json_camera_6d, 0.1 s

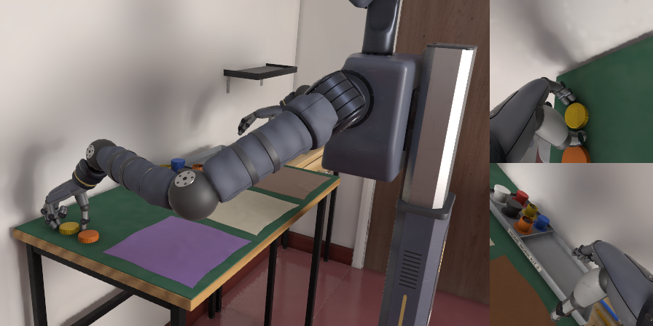R 40 -88 1637, -34 89 31, -94 -35 -4, 96, tips 15 -12 123, 21 106 124, 4 106 125, -13 107 122, -28 104 102. L -433 151 1158, -5 95 31, 98 10 -14, 58, tips 15 -10 124, 23 -83 126, 7 -84 126, -10 -40 66, -21 -39 59. Base. Camera 541, 5 -95 -31
{"right": {"position": [0.040, -0.088, 1.637], "rotation": [-0.074, 0.304, -0.950, -0.937, -0.348, -0.039], "gripper": 0.096, "thumb": [0.015, -0.012, 0.123], "index": [0.021, 0.106, 0.124], "middle": [0.004, 0.106, 0.125], "ring": [-0.013, 0.107, 0.122], "little": [-0.028, 0.104, 0.102]}, "left": {"position": [-0.433, 0.151, 1.158], "rotation": [0.169, -0.301, 0.939, 0.984, 0.102, -0.145], "gripper": 0.058, "thumb": [0.015, -0.010, 0.124], "index": [0.023, -0.083, 0.126], "middle": [0.007, -0.084, 0.126], "ring": [-0.010, -0.040, 0.066], "little": [-0.021, -0.039, 0.059]}, "base": [0.000, 0.000, 0.000]}

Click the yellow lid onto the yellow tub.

{"right": {"position": [0.040, -0.088, 1.637], "rotation": [-0.074, 0.304, -0.950, -0.937, -0.348, -0.039], "gripper": 0.096, "thumb": [0.015, -0.012, 0.123], "index": [0.021, 0.106, 0.124], "middle": [0.004, 0.106, 0.125], "ring": [-0.013, 0.107, 0.122], "little": [-0.028, 0.104, 0.102]}, "left": {"position": [-0.434, 0.154, 1.159], "rotation": [0.169, -0.301, 0.939, 0.984, 0.104, -0.145], "gripper": 0.058, "thumb": [0.015, -0.010, 0.124], "index": [0.023, -0.083, 0.126], "middle": [0.007, -0.085, 0.126], "ring": [-0.010, -0.040, 0.065], "little": [-0.021, -0.039, 0.059]}, "base": [0.000, 0.000, 0.000]}
